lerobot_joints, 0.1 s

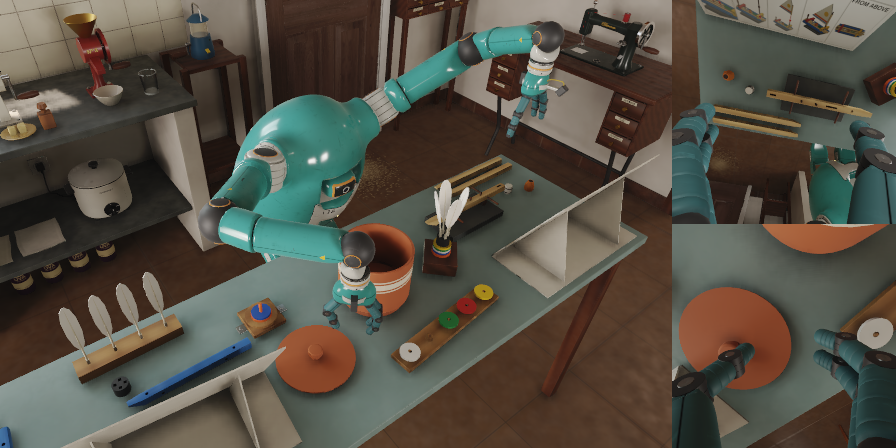R joints 120 86 -84 90 106 -92 -11, 537 -355 97, -3 2 -100, 74 67 -1, 58, tips 0 -38 145, 12 37 147, -12 37 147. L joints 160 80 -105 73 -62 113 -64, 505 352 318, -1 0 -100, 0 -100 0, 126, tips 0 75 145, 12 -74 147, -12 -74 147. Torso joints 373. Base. Camera 1031 -908 1007, -54 54 -64, 71 71 0
{"right_j1.pos": 119.6, "right_j2.pos": 85.6, "right_j3.pos": -83.9, "right_j4.pos": 89.9, "right_j5.pos": 106.5, "right_j6.pos": -92.1, "right_j7.pos": -11.3, "right_grip.pos": 46, "right_thumb_x.pos": 0.0, "right_thumb_y.pos": -37.8, "right_thumb_z.pos": 145.4, "right_index_x.pos": 11.5, "right_index_y.pos": 37.2, "right_index_z.pos": 146.7, "right_middle_x.pos": -11.5, "right_middle_y.pos": 37.4, "right_middle_z.pos": 147.0, "left_j1.pos": 159.9, "left_j2.pos": 79.6, "left_j3.pos": -105.2, "left_j4.pos": 73.1, "left_j5.pos": -62.0, "left_j6.pos": 112.9, "left_j7.pos": -64.3, "left_grip.pos": 100, "left_thumb_x.pos": 0.0, "left_thumb_y.pos": 75.1, "left_thumb_z.pos": 145.4, "left_index_x.pos": 11.5, "left_index_y.pos": -74.1, "left_index_z.pos": 146.5, "left_middle_x.pos": -11.5, "left_middle_y.pos": -74.1, "left_middle_z.pos": 146.5, "t1.pos": 373.0, "forward.pos": 0.0, "left.pos": 0.0, "turn_left.pos": 0.0}

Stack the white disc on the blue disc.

{"right_j1.pos": 121.2, "right_j2.pos": 75.8, "right_j3.pos": -85.8, "right_j4.pos": 79.8, "right_j5.pos": 105.9, "right_j6.pos": -91.6, "right_j7.pos": -9.8, "right_grip.pos": 46, "right_thumb_x.pos": 0.0, "right_thumb_y.pos": -37.8, "right_thumb_z.pos": 145.3, "right_index_x.pos": 11.5, "right_index_y.pos": 37.1, "right_index_z.pos": 146.8, "right_middle_x.pos": -11.5, "right_middle_y.pos": 37.0, "right_middle_z.pos": 147.0, "left_j1.pos": 160.0, "left_j2.pos": 79.7, "left_j3.pos": -105.2, "left_j4.pos": 73.0, "left_j5.pos": -62.0, "left_j6.pos": 113.0, "left_j7.pos": -64.4, "left_grip.pos": 100, "left_thumb_x.pos": 0.0, "left_thumb_y.pos": 75.1, "left_thumb_z.pos": 145.4, "left_index_x.pos": 11.5, "left_index_y.pos": -74.1, "left_index_z.pos": 146.5, "left_middle_x.pos": -11.5, "left_middle_y.pos": -74.1, "left_middle_z.pos": 146.5, "t1.pos": 372.6, "forward.pos": 0.0, "left.pos": -0.2, "turn_left.pos": 0.0}
